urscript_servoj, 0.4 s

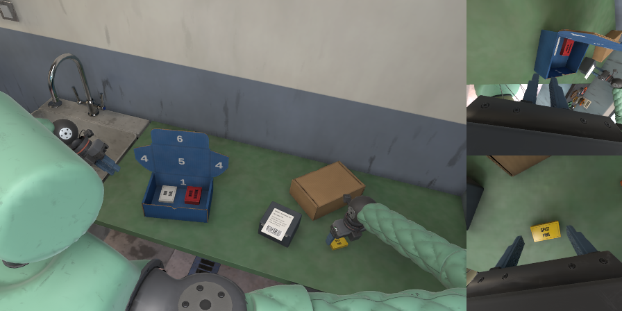R joints 80 73 -112 102 80 -51 -3, 671 -539 45, 14 9 -99, 56 -83 0, 83. L joints 82 72 -107 118 107 -38 40, 624 285 173, 12 -63 -76, 14 -75 65, 22. Torso joints 863. Base. Camera -113 -320 1111, 70 16 -70, 27 -96 4
servoj([1.3988, 1.2781, -1.9501, 1.7750, 1.3959, -0.8818, -0.0444]) # right
rq_move(63) # right
servoj([1.4326, 1.2639, -1.8702, 2.0674, 1.8747, -0.6590, 0.6941]) # left
rq_move(205) # left
set_torso([0.863])
set_base([0.000, 0.000, 0.0000])

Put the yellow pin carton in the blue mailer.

servoj([1.3577, 1.2558, -1.9523, 1.7458, 1.3805, -0.8403, -0.0266]) # right
rq_move(70) # right
set_base([0.000, 0.000, -0.0006])
